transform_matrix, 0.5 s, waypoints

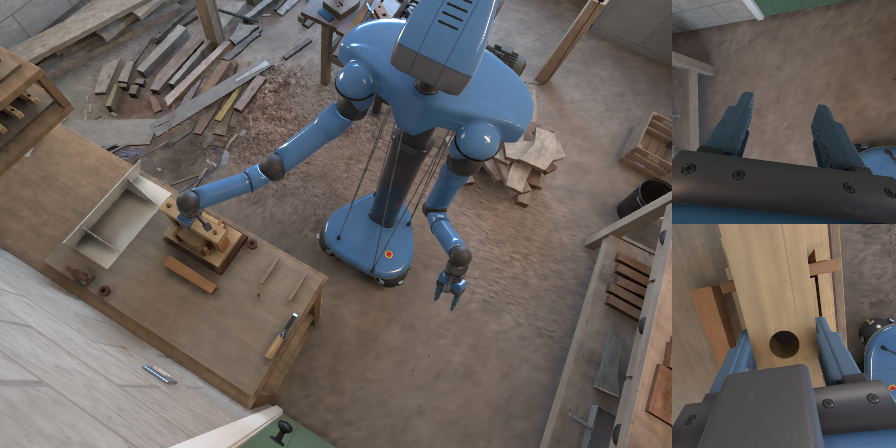R 656 -575 1037, 0 -26 -97, -100 0 0, 60. L 419 420 978, 49 24 -84, -16 -92 -35, 60. Base. Camera 938 150 2443, -36 -16 -92, -50 86 5
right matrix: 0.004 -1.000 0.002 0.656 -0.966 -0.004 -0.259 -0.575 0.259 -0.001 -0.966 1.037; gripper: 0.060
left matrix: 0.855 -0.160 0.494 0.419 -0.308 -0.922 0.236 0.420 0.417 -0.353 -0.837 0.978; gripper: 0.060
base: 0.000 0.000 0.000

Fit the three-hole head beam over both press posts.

right matrix: 0.005 -1.000 0.000 0.657 -0.966 -0.005 -0.260 -0.575 0.260 0.001 -0.966 1.035; gripper: 0.076
left matrix: 0.855 -0.160 0.493 0.419 -0.308 -0.922 0.236 0.420 0.417 -0.354 -0.837 0.978
